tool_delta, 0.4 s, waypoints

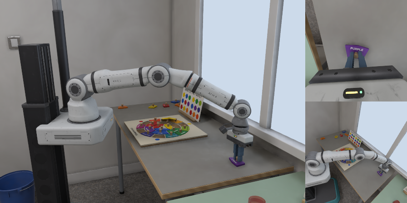R 363 552 1062, -1 100 0, -42 0 91, 13. Base. Camera 575, -1 26 97, 100 2 0

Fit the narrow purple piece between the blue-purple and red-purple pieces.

R512526461500500500488
